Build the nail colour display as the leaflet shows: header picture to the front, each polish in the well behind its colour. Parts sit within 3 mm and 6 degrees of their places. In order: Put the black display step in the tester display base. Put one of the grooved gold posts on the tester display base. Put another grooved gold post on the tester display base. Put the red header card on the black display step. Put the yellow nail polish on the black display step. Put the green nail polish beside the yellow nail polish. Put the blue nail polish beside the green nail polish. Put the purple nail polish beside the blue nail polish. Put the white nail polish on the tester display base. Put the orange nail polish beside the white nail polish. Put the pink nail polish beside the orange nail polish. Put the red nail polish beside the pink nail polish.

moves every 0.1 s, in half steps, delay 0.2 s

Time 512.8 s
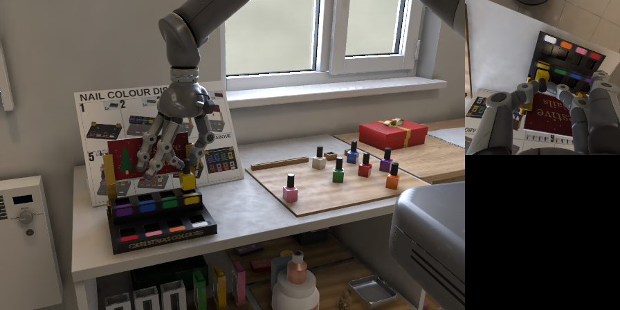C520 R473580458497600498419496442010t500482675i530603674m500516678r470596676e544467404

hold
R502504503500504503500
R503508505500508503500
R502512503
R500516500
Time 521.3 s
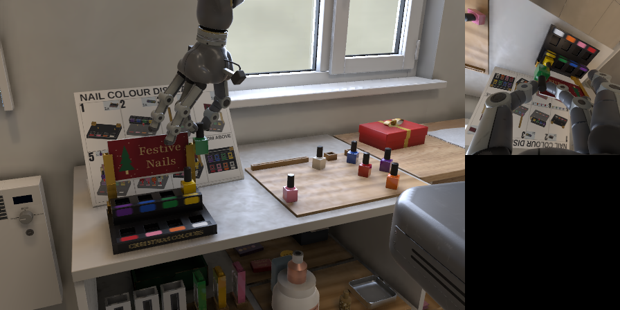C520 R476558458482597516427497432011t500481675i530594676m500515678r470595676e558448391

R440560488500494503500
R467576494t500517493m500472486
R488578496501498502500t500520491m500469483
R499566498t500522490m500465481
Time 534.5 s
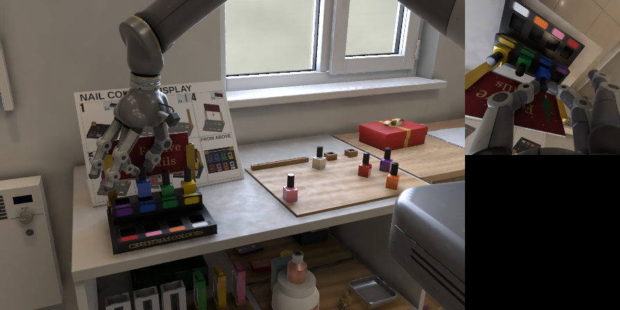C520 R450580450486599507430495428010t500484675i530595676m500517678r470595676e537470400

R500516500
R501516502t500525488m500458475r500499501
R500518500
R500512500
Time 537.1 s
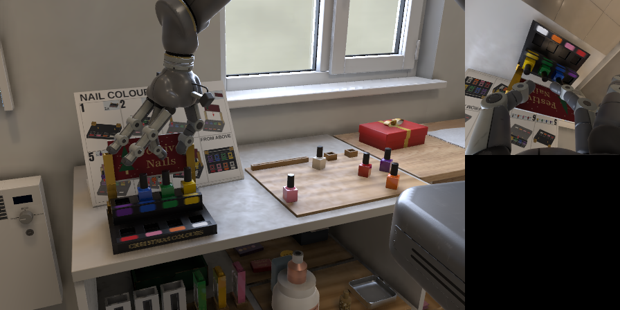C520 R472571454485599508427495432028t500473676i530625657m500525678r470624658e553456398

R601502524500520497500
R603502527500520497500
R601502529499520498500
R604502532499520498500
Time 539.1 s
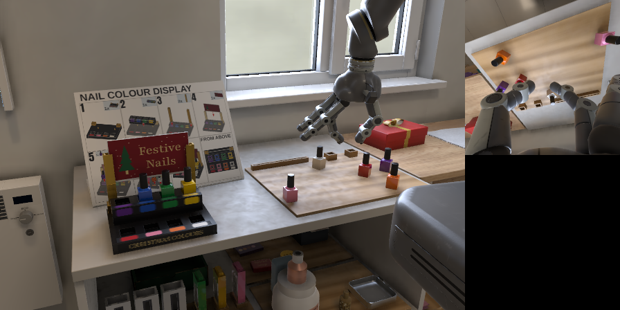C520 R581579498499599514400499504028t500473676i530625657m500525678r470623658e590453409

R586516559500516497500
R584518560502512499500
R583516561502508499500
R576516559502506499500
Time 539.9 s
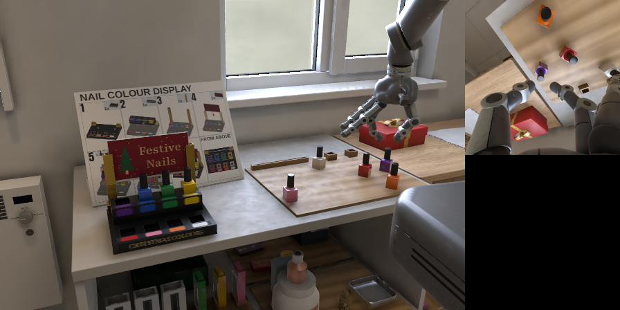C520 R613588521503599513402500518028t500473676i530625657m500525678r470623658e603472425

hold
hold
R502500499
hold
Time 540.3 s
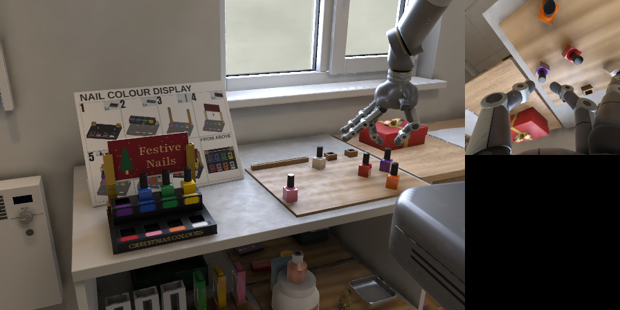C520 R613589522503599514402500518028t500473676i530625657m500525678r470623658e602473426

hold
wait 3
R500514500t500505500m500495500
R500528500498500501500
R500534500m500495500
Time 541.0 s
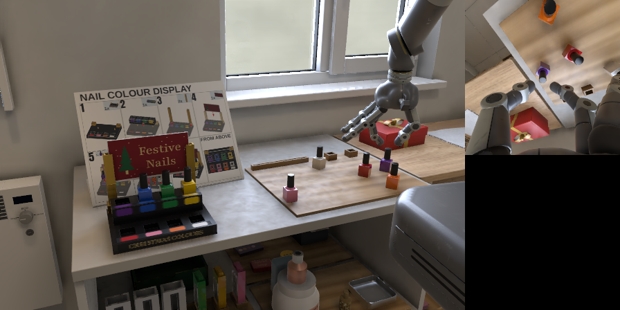C520 R613589522503599514402501518028t500473676i530625657m500525678r470623658e602473426

R500528500t500505500m500495500
R499516498t500505500m500495500
Rm500495500
Rt500499500m500499500
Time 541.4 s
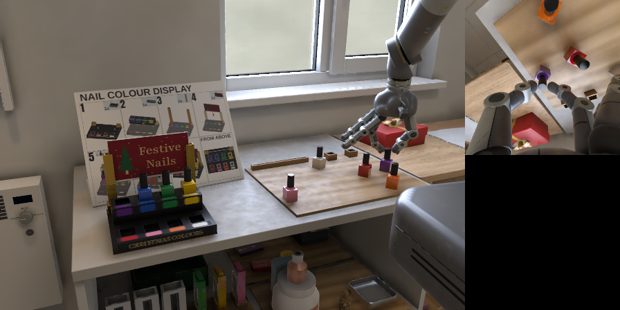C520 R613596521503599513402500518016t500479676i530625657m500519678r470623658e602477428

Rt500509496i500498502m500484493r500499500
Rt500519491i500494505m500470484r500496503
R500496500t500528486i500491508m500460476r500493506
R502478499i500491507m500462478r500493506
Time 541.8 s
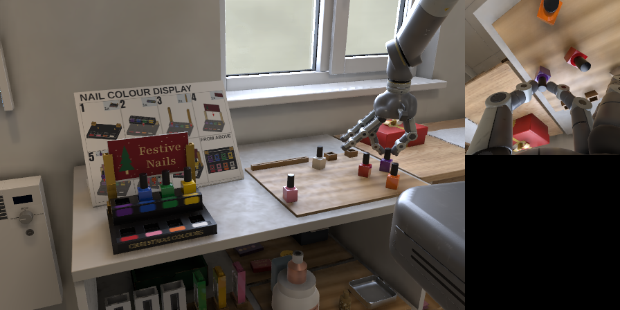C520 R613596521503599513402500518012t500480675i530624658m500516678r470621660e602477428

R499454498i500492506m500462478r500494504
R490428493t500525488i500492506r500495504
R476414487i500492505r500496503
R453422472i500492505r500494504
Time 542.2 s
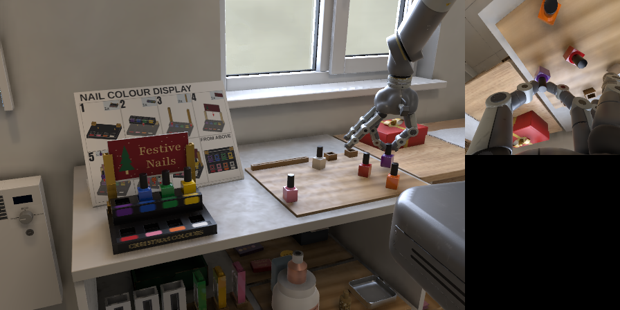C520 R613589521503599513402500518010t500482675i530614666m500515677r470611668e601471425

R429440459498496501500r500496502
R415462453498492501500i500493504r500499500
R409480447500490500500i500494503r500499501
R405488445500488500500i500494503r500495503
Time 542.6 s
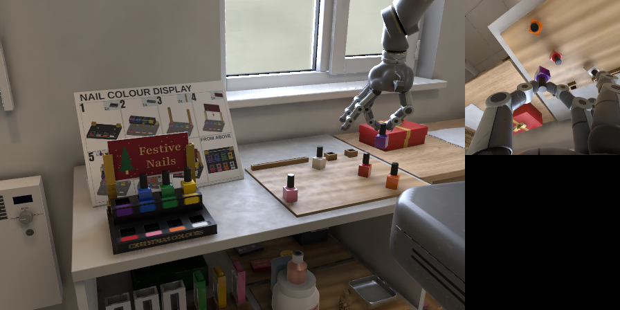C520 R601574514502599514401500516010t500482675i530605671m500515677r470605672e595459415

R404488448498486501500i500496502r500495503
R405488450498482501500i500496502r500501499
R405488450498480501500
R402486449498480501500
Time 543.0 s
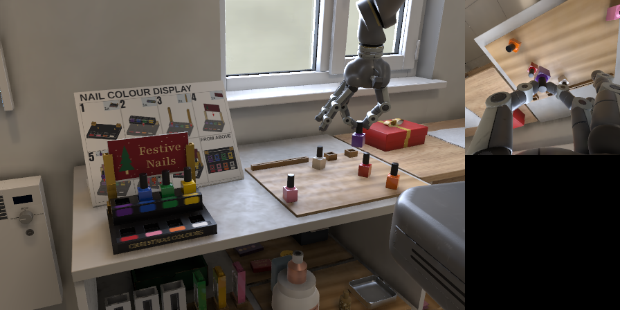C520 R580571502500599514400499506010t500482675i530599675m500515677r470599676e588451407

R404488451498482501500
R403488453498482501500
R403488453498480501500
R403488453498480501500
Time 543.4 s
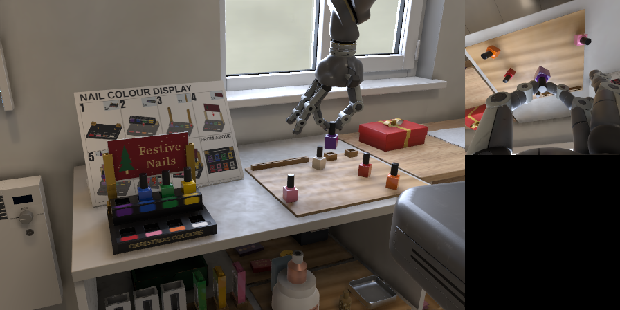C520 R558568491498599514400499491010t500482675i530597676m500515677r470603674e582447400

R403488453500482500500
R403488456500482500500e466494480
R401488457498480501500e467498484
R399488459500480503500
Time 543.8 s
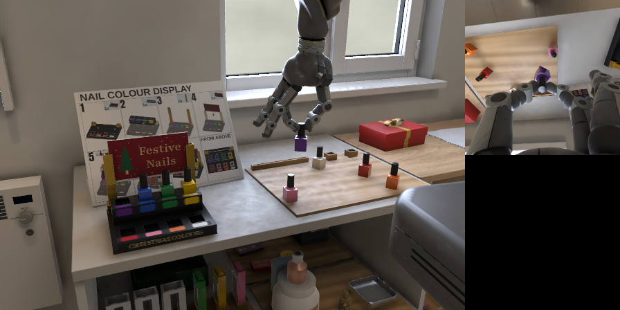C520 R536565481496599513403499476010t500482675i530597676m500515677r470603674e576445395

R401488460500482503500
R401488460498482501500
R398488460498480501500
R400488463500480503500
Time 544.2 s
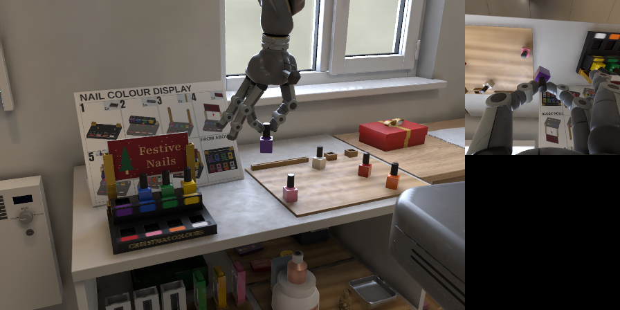C520 R514563471493599512407498462010t500482675i530597676m500515677r470603674e569446394

R400488463501480502500
R400488463500482500500
R397488465500482503500
R397490465500480503500
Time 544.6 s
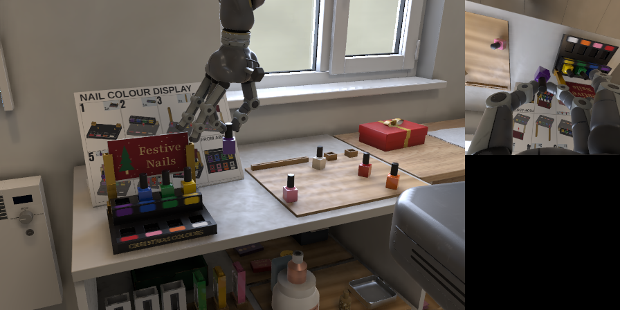C520 R492560463491599511414497449010t500482675i530597676m500515677r470603674e560449394

R400488466500480500500
R396488468501482502500
R398490470501486502500
R400498470498488501500
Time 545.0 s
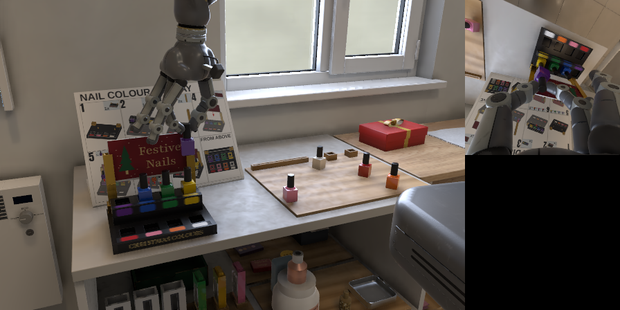C520 R468558455489599508423497437010t500482675i530597676m500515677r470603674e550456395

R403510471500490503500
R415536477501492502500
R432558480
R456576487501498502500
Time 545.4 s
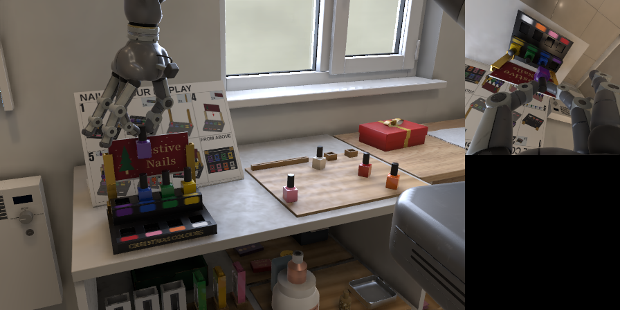C520 R446559448488599507429496430010t500482675i530597676m500515677r470603673e536467396

R478580493
R493566497
R501546502
R501522502
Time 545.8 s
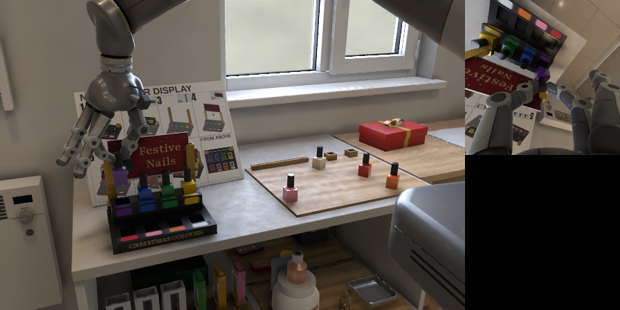C520 R438575446488599507430497429010t500482675i530597676m500515677r470603673e529477398

R501504502
Ri500498500
hold
hold
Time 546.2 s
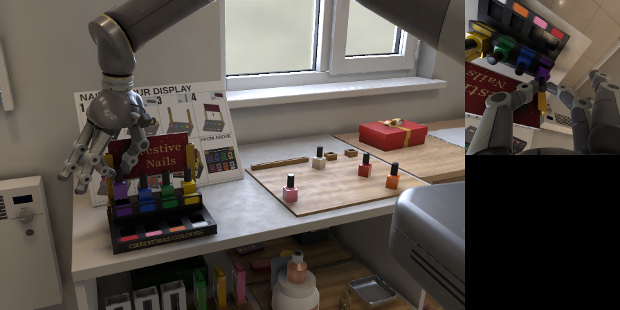C520 R438579446487599507430496429010t500482675i530596676m500515677r470603673e529477398

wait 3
R502506499500498497500
R503512498
R503516498500498497500
R502516499
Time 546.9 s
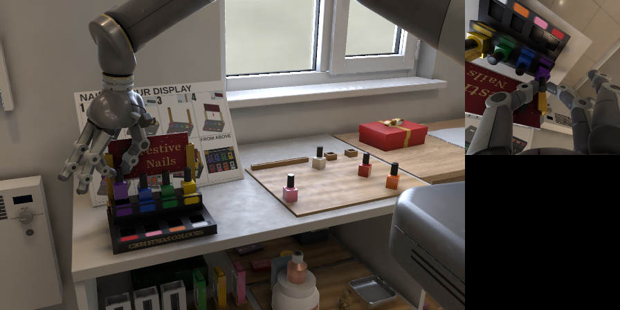C520 R438580446488599507430497428010t500482675i530594676m500515677r470603673e529478398

R502518499
R500518500
R500512500
hold
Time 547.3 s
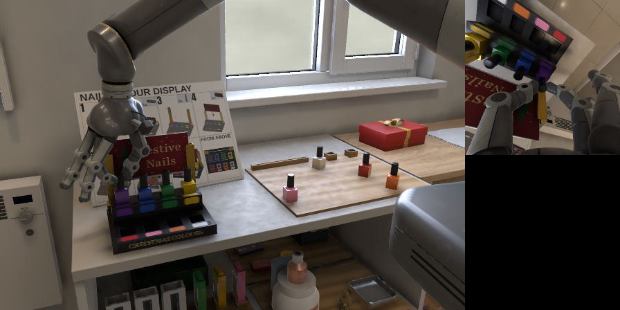C520 R438584445489599507431498428010t500482675i530594676m500515677r470603673e528480399

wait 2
Rt500513495m500479491r500503498
Rt500499500m500499500r500501500
Rt500498500m500501500
Rt500497500m500502500
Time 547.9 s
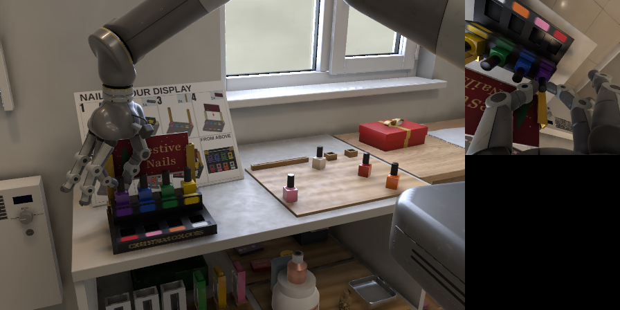C520 R438585445489599508431498428011t500481675i530594676m500516677r470602674e528480399

Rt500497500m500503500
Rt500495500i500509496m500506500r500506496
Rt500494500i500516491m500506500r500513491
Rt500496501i500522488r500516488
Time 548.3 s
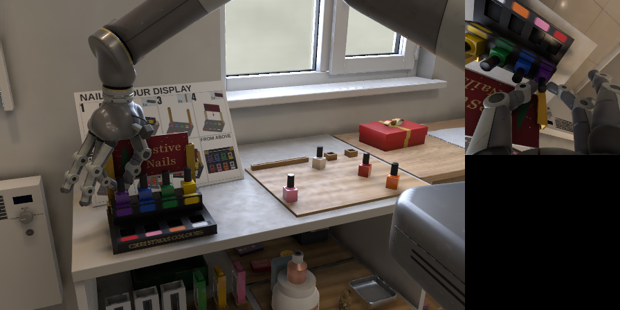C520 R438585445489599507431498428019t500478675i530596675m500519678r470604673e528480399

Ri500519487r500515489
Ri500514489r500510492
R501488502i500506495r500506495
R501470502i500507494r500503497
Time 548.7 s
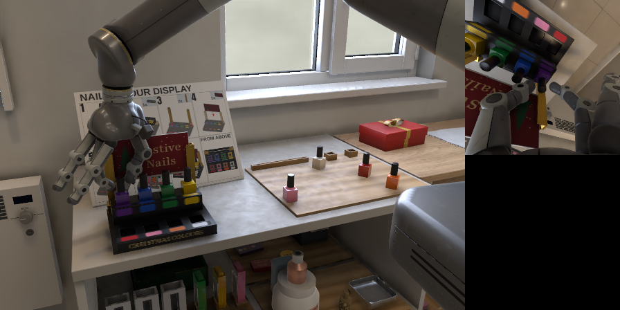C520 R438585445489599507431498428027t500473676i530617663m500524678r470621660e528480399

R508448501
R521434502i500505496
R546442506r500501499
R579468510
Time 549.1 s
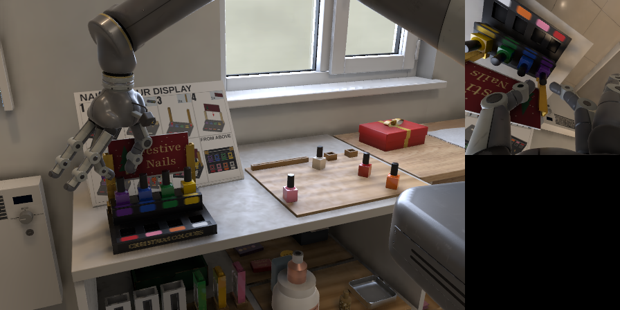C520 R440575446489599508431498428027t500473676i530623659m500524678r470624657e531474397

R600488517499500498500
R606496521498498497500
R602500523
R603502527498498497500e553464502
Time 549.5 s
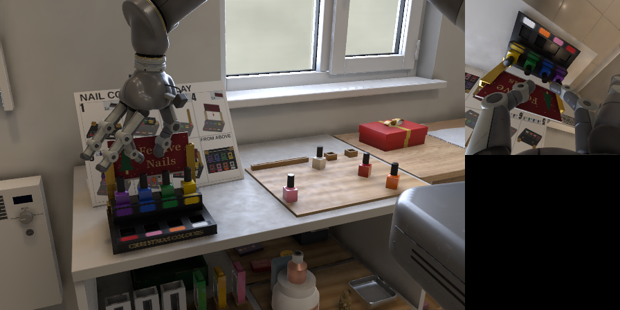C520 R460571449489599507431498427027t500473676i530625657m500524678r470624657e545461398

R604502532497498495500
R600502534497498495500
R598504538498498497500
R599504543498498497500
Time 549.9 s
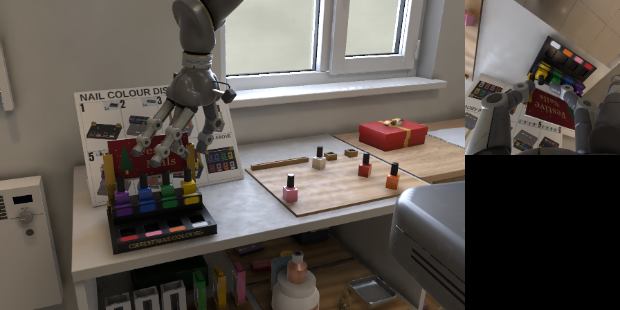C520 R483571456491599506433498426027t500473676i530625657m500524678r470624657e557454399

R597506547497498495500
R594508549497498495500
R591510553498498497500
R591510556498498497500
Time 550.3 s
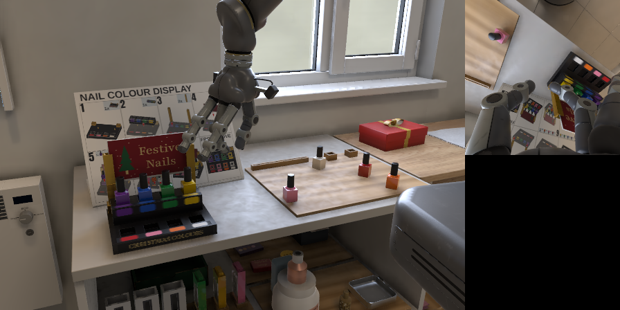C520 R504573466494600504434499425027t500473676i530625657m500524678r470624657e567452402

R589510560499498496500
R584512566499498496500
R580512568498498497500
R580514571498498497500
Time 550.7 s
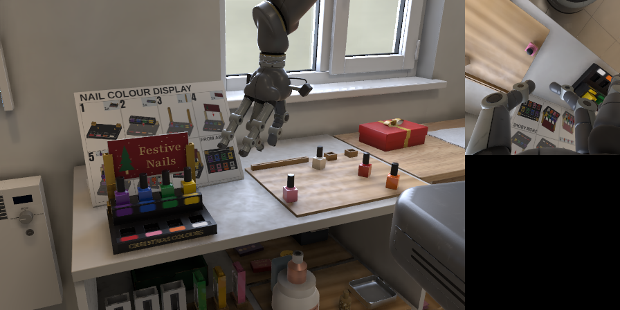C520 R524575480496600503435499424027t500473676i530625657m500524678r470624657e575455408

R577514573500498497500
R573516576500498497500
R570516578499498496500
R568518582499498496500
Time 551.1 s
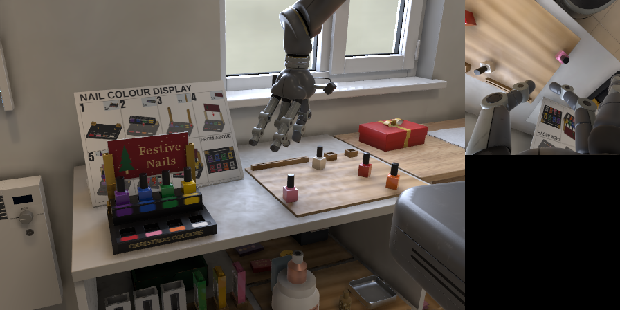C520 R541578496498600501437499422027t500473676i530625657m500524678r470624657e581462417

R563518582500498497500
R560520585500498497500
R557520584
R554520582
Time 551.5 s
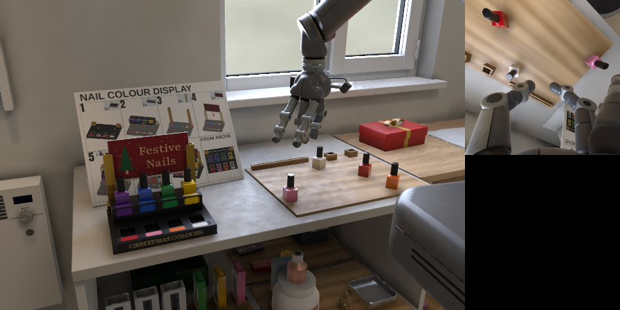C520 R556582514500600500438500421027t500473676i530625657m500524678r470624657e584476428

R540522563
R520530532
R505526511
R501512502
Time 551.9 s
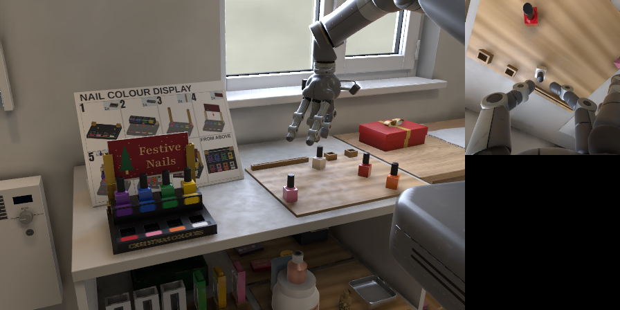C520 R564588528500600499438500421027t500473676i530625657m500524678r470624657e585492435

hold
R500498500500498500500
hold
R498500501500500500500
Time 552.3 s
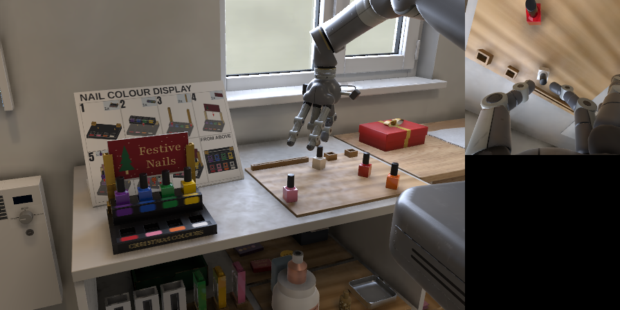C520 R565589528500600500439500421027t500473676i530625657m500524678r470624657e585493435

hold
hold
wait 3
R500514497500502500500t500505500m500496501
R500528497
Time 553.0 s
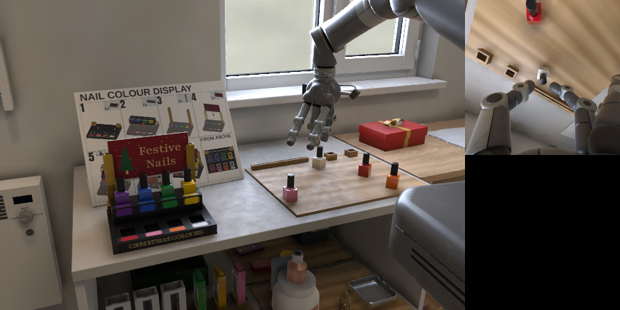C520 R564589528500600500439500421027t500473676i530625657m500524678r470624657e585493436

R500532497500502500500t500505500
R500528497t500505500m500494500
R500516497t500505500m500494500
Rt500505500m500494500
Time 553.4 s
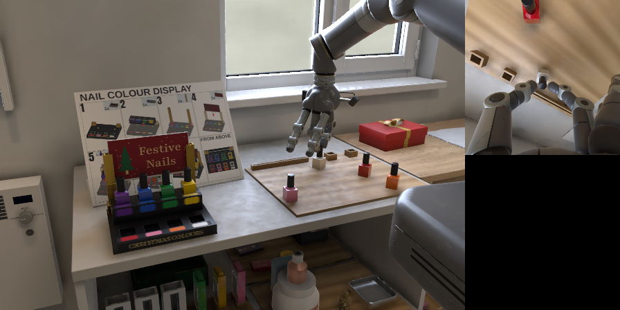C520 R565595528500600500437500422018t500479676i530625657m500520679r470624657e585495436

Rt500501500m500498499
Rt500510495i500496503m500483492r500497503
Rt500520490i500493506m500468483r500493506
R500498500t500527486i500493506m500459476
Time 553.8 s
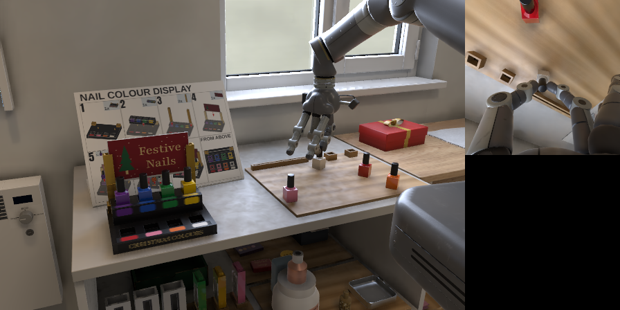C520 R565596528500600500438500422013t500481676i530624658m500517678r470624657e585495436

R495484493i500492506r500492506
R487468482i500492506r500492506
R470466458501502502500i500492506r500492506
R454472435i500492505r500492505
